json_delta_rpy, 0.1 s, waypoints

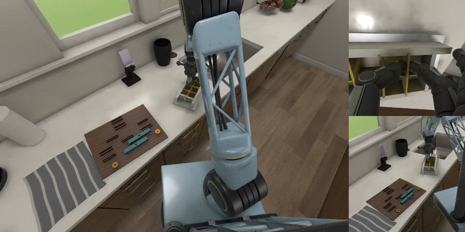R 751 -6 985, 18 -11 -98, 83 -51 22, 0, tips 0 -11 175, 30 94 176, 0 9 177, -30 94 176. Camera 10 196 1676, 55 -6 -83, -11 -99 0

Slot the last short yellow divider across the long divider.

{"arm": {"position": {"x": 0.5, "y": 0.2, "z": -8.6}, "rotation": {"roll": 0.0, "pitch": -0.3, "yaw": -0.2}, "thumb": {"thumb_x": 0.0, "thumb_y": 25.1, "thumb_z": -14.6}, "index": {"index_x": 0.0, "index_y": 0.1, "index_z": -0.1}, "middle": {"middle_x": 0.0, "middle_y": -39.3, "middle_z": -25.7}, "ring": {"ring_x": 0.0, "ring_y": 0.0, "ring_z": 0.6}}}
